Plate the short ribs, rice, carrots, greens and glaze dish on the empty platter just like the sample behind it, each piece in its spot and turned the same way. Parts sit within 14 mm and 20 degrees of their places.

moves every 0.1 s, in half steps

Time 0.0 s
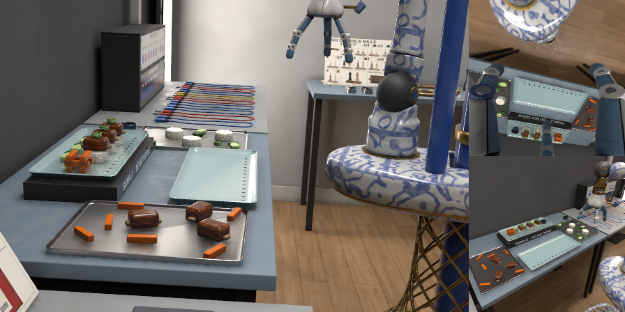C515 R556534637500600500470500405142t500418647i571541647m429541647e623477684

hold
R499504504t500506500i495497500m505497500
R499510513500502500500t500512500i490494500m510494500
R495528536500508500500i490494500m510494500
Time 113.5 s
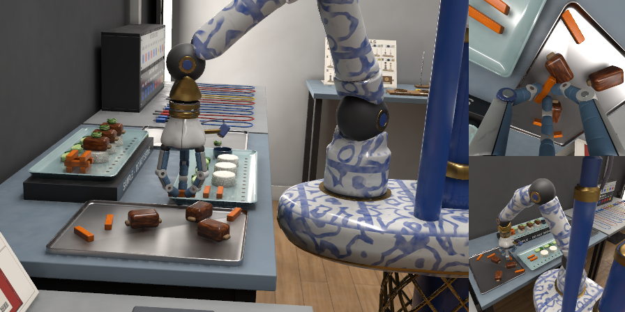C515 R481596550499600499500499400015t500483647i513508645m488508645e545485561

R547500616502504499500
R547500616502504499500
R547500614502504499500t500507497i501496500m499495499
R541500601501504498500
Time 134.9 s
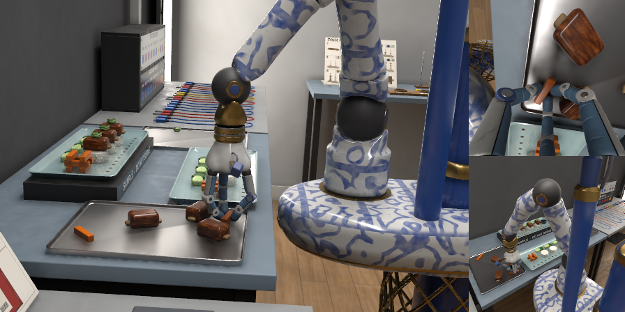C515 R502605543500600500406500533014t500483646i511508644m489508644e556483556

R501462502
R500444506i498497499
R496444524499496498500
R493460545499490498500
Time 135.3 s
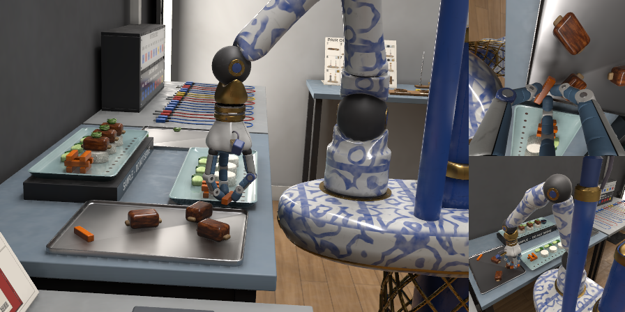C515 R501595546500600500405500531013t500483647i511508645m489508645e560479565

R490480573500484500500
R488492596500478500500
R486498611500474500500
R485500609502474499500
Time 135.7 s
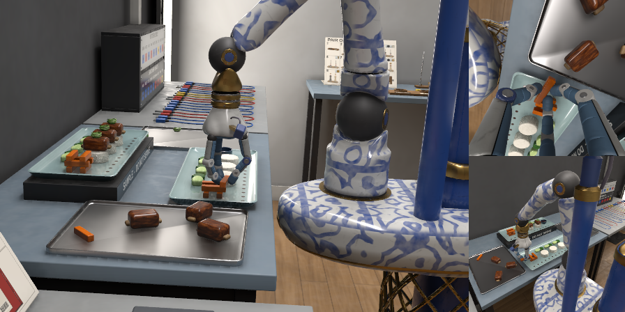C515 R499593566500600499401500516013t500483647i511508645m489508645e561478574

R487502599502478501500
R490502579502482501500
R493500552502488499500
R495500528
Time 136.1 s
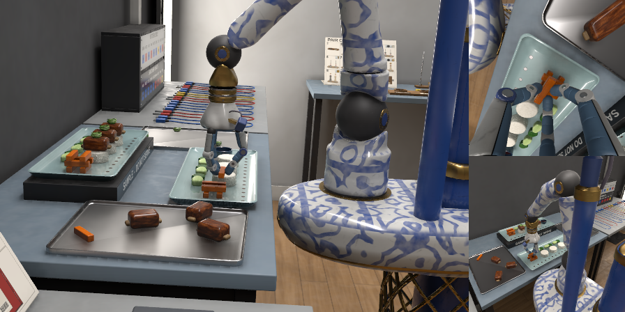C515 R497593581501600500400501504013t500483647i511508645m489508645e560477577

hold
R499500502501500502500
hold
hold
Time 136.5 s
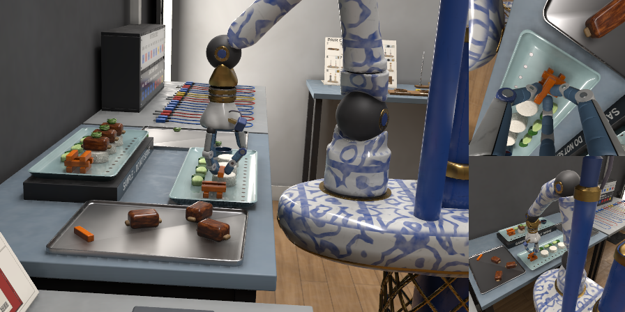C515 R497593582500600500400500504013t500483647i511508645m489508645e560478578

R500508500
R498516501
R498520501
R500520500
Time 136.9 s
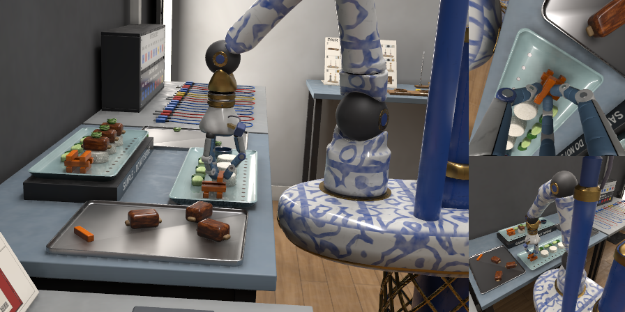C515 R497596582500600500400500504013t500483647i511508645m489508645e557478575

R500516500
R500512500
R500506500
hold
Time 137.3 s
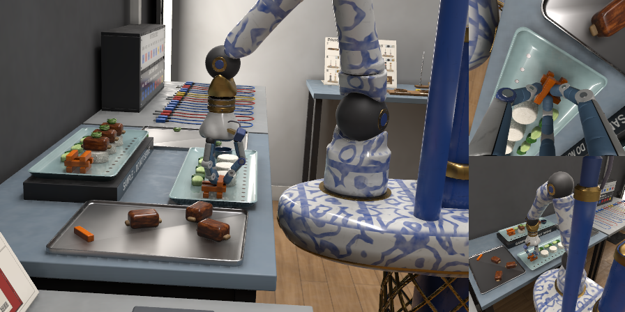C515 R497598582500600500400500504013t500483647i511508645m489508645e555479573

hold
Rt500503499i499498499m501499499
Rt500501500i499500500m501500500
Rt500499500i501501500m499500500
Rt500498500i502501500m498501500
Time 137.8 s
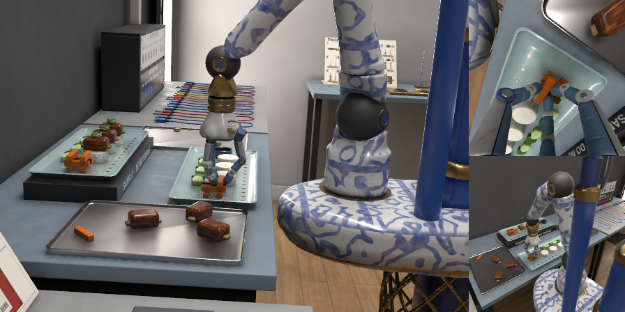C515 R497598582500600500400500504015t500482647i511509645m489509645e555479573

Rt500497500i503501500m497501500
Rt500497500i503501500m497501500
Rt500492500i509504501m491504501
Rt500487499i514506501m486507501
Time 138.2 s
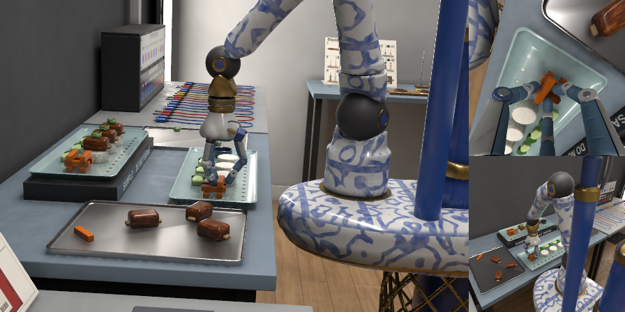C515 R497598582500600500400500504026t500476647i516511645m484511645e555479573

Rt500484500i518509502m482509502
Rt500482500i519510501m481510501
Rt500486500i515508500m485508500
Rt500491500i510505500m490505500
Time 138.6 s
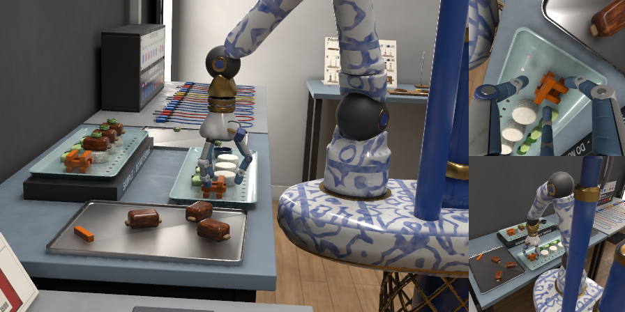C515 R497598582500600500400500504069t500456647i536522647m464522646e555479573

hold
hold
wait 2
R500494500
R500484500
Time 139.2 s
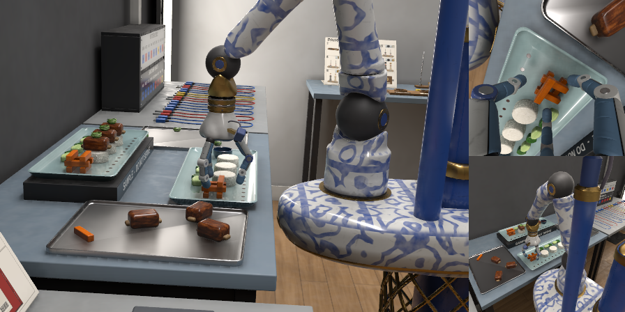C515 R497598582500600500400500504075t500454647i539523647m461523647e556479573

R499476498
R497470497
R488476487499508498500
R473488468499520498500e485508467
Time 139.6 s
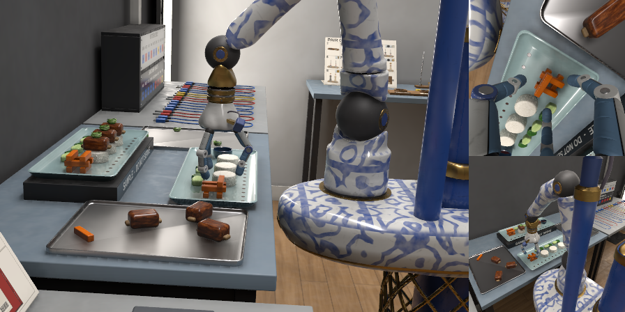C515 R496593581500600500400500506075t500454647i539523647m461523647e559478576

R452498444500534500500e467516436
R435500424502546499500
R424498415500554500500
R417500406500556500500
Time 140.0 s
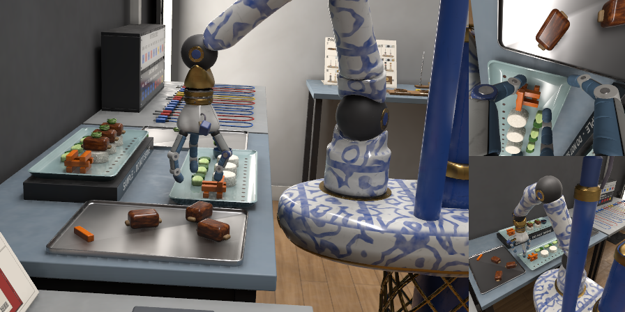C515 R483592567501600501407500536075t500454647i539523647m461523647e550483561

R417500406498558501500
R419500405498558501500
R417498406499558502500
R417498406501556502500
